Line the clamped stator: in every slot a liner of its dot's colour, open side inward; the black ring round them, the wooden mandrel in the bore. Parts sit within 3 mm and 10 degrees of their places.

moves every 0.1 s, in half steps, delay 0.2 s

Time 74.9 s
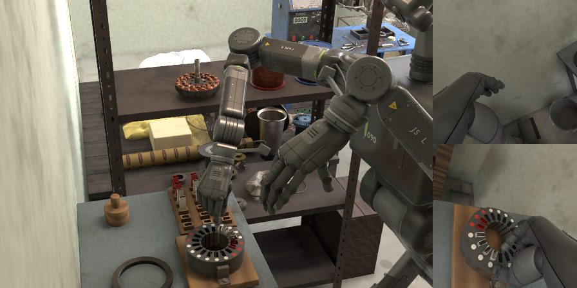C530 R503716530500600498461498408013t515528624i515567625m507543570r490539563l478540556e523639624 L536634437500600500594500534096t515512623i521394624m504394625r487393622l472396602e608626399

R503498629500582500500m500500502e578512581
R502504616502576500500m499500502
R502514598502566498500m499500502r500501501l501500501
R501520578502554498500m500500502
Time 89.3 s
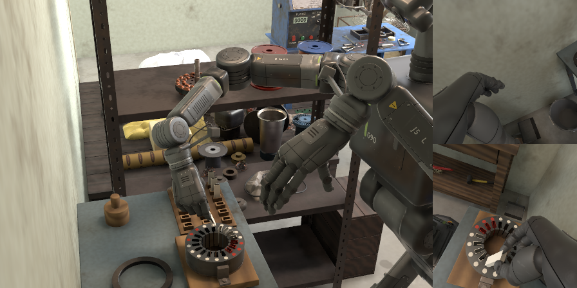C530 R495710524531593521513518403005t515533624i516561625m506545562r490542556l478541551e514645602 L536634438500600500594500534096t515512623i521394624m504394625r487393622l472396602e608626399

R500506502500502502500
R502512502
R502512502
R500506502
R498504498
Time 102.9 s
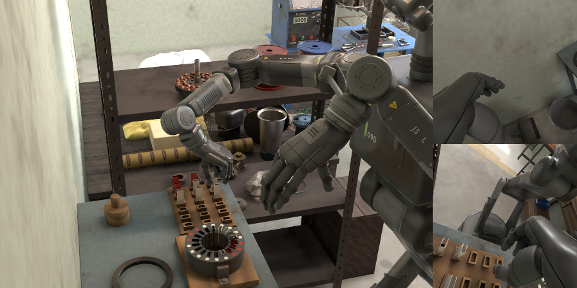C530 R502715569499600499600501505013t515527625i515567625m507544574r490540566l478539560e523653622 L536634438500600500594500534096t515512623i521394624m504394625r487393622l472396602e608626399

R501526533502486500500
R502518518
R502508508500498502500
R500502502
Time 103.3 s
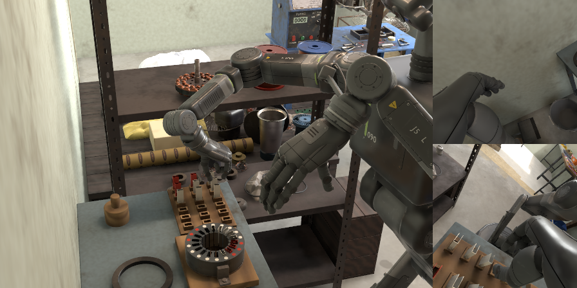C530 R502720580500600500597500524013t515527625i515567625m507544574r490540566l478539560e525654626 L536634438500600500594500534096t515512623i521394624m504394625r487393622l472396602e608626399

hold
hold
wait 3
R503498497
hold
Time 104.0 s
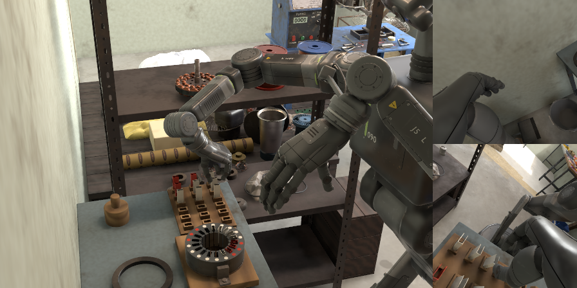C530 R501722581500600500597500525013t515527625i515567625m507544574r490540566l478539560e526655626 L536634438500600500594500534096t515512623i521394624m504394625r487393622l472396602e608626399

hold
hold
R502518502
R502534502t500504500i500498500
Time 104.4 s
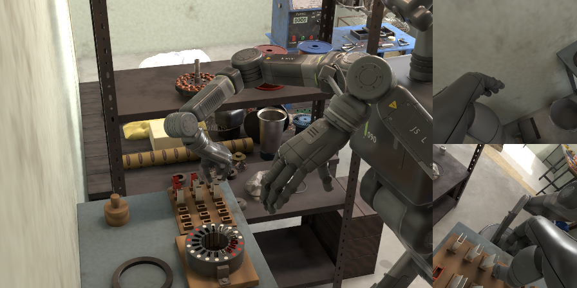C530 R502722580500600500597500525013t515527625i515567625m507544574r490540566l478539560e526655626 L536634438500600500594500534096t515512623i521394624m504394625r487393622l472396602e608626399

R502536502t500505500i500496500
R500520500t500505500
R500508500i500496500
Rt500504499i500497499m500500499
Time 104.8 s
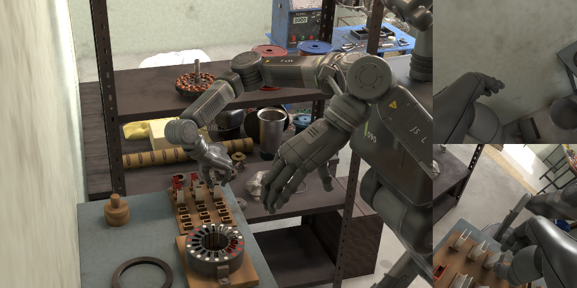C530 R502727580500600500597500525008t515531625i515564625m507544574r490540566l478539560e526657625 L536634438500600500594500534096t515512623i521394624m504394625r487393622l472396602e608626399

Rt501509497i501493498m500500497r500500497l501501498
Ri501493498
Rm500500497r500500497l501501497
R502490500i501493498m500500497r500500497e498490500
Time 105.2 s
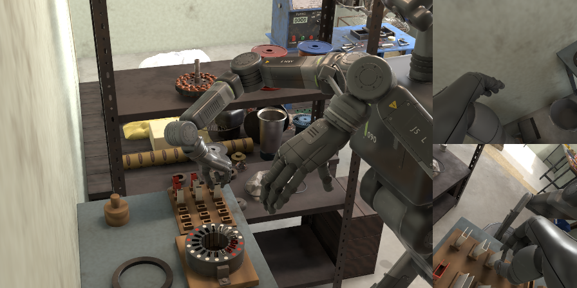C530 R501728580500600500597500525004t515534624i516562625m507544573r490541564l479539558e525658625 L536634438500600500594500534096t515512623i521394624m504394625r487393622l472396602e608626399

R502478500t500506498m500500497l500500498
R502456500m500500497r500500497l500500498
R502432502
R502416500502508502500m500500497r500500497l500501498
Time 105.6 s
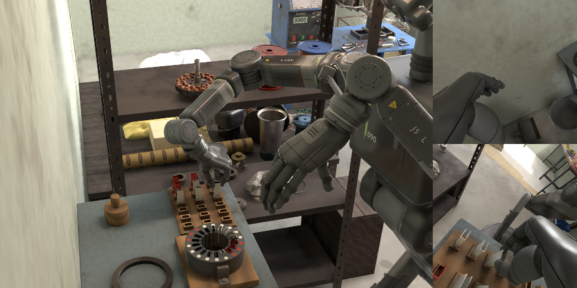C530 R501726580500600500597500525004t515534624i516562625m507544569r490540561l479540556e525656625 L536634438500600500594500534096t515512623i521394624m504394625r487393622l472396602e608626399

R503416495505520503500
R498430466510540506500m500500497r500501498l500501498
R492450420514562507500e475484465
R483470381518578508500m500501497r499501498l500501498e461490437
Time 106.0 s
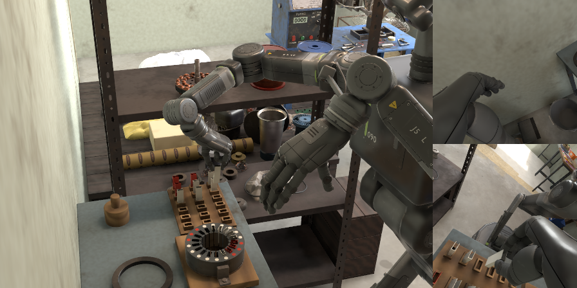C530 R501710579498600502599502516004t515534624i516562625m507544566r490540558l479541553e526651628 L536634438500600500594500534096t515512623i521394624m504394625r487393622l472396602e608626399

R481486363522584507500e457496421
R481496361522582505500e460504415
R481498371521576501500r500502499e466502413
R482500383518570500500
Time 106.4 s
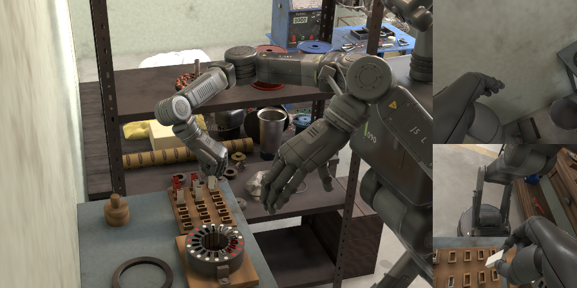C530 R498705557498598517594508466004t515534624i516562625m507545563r490542556l478542551e520649617 L536634438500600500594500534096t515512623i521394624m504394625r487393622l472396602e608626399

R485500397516564498500
R486504413512554497500
R487510427509546496500
R489518443507538496500
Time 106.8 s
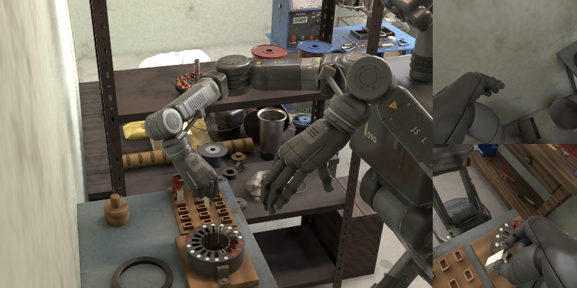C530 R495705535510595528569514429004t515534624i516562625m507545563r490543556l478542551e514650601 L536634438500600500594500534096t515512623i521394624m504394625r487393622l472396602e608626399

R492522457508532498500
R496520472504522499500
R498516484502512500500
R501510494
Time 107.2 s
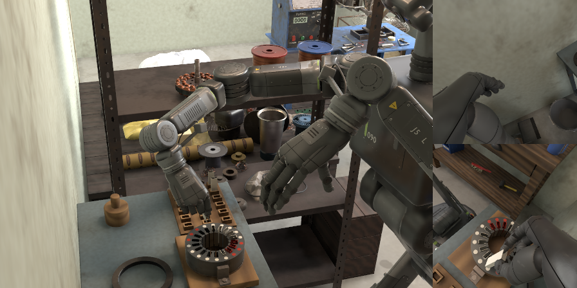C530 R493708524520593530549517415004t515534624i516562625m507545563r490543556l478542551e512652591 L536634437500600500594500534096t515512623i521394624m504394625r487393622l472396602e608626399

R502504498500502500500
hold
hold
hold
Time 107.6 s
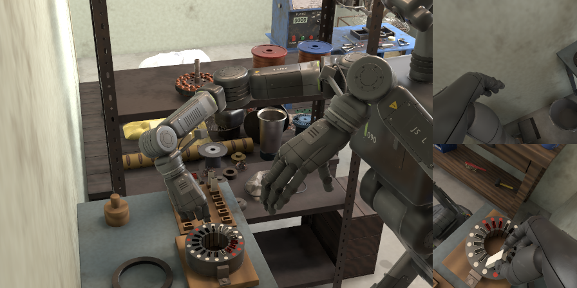C530 R493710522522593530546518413004t515534624i516562625m507545563r490543556l478542551e512653589 L536634438500600500594500534096t515512623i521394624m504394625r487393622l472396602e608626399

hold
R501498504
hold
R501498504
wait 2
